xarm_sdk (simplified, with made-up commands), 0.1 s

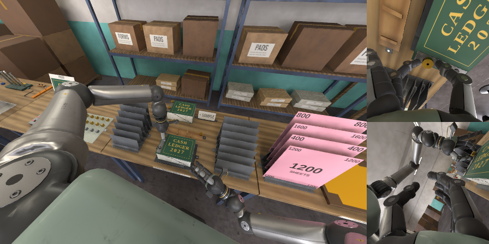R 344 70 191, 14 90 41, 42 32 -85, 32, tips 0 -27 146, 23 9 146, 0 23 147, -23 23 147. L 487 330 113, 0 0 -100, -86 -51 0, 31, tips 0 25 145, 23 -101 131, 0 -23 146, -23 -103 129. Base. Camera 126 34 751, 60 27 -75, 41 -91 0
right.set_servo_cartesian([344.0, 69.9, 191.5, -64.2, -19.4, -18.2])
right.set_gripper_position(218)
right.move_thumb(0.0, -27.1, 145.5)
right.move_index(23.0, 8.6, 146.1)
right.move_middle(0.0, 23.0, 146.5)
right.move_ring(-23.0, 22.7, 146.7)
left.set_servo_cartesian([487.3, 330.1, 112.7, 180.0, 0.2, -59.5])
left.set_gripper_position(207)
left.move_thumb(0.0, 25.3, 144.7)
left.move_index(23.0, -101.0, 130.7)
left.move_middle(0.0, -23.2, 146.2)
left.move_ring(-23.0, -102.5, 129.3)
base.move(0.0, 0.0, 0.0)

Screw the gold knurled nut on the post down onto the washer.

right.set_servo_cartesian([344.0, 69.7, 191.5, -64.2, -19.4, -18.2])
right.set_gripper_position(215)
right.move_thumb(0.0, -27.3, 145.6)
right.move_index(23.0, 8.5, 146.1)
right.move_middle(0.0, 23.0, 146.3)
right.move_ring(-23.0, 23.4, 146.7)
left.set_servo_cartesian([487.3, 330.2, 113.1, 180.0, 0.2, -59.8])
left.set_gripper_position(201)
left.move_thumb(0.0, 25.1, 144.7)
left.move_index(23.0, -103.0, 128.8)
left.move_middle(0.0, -22.2, 146.2)
left.move_ring(-23.0, -101.9, 130.0)
base.move(-0.1, 0.0, 0.0)
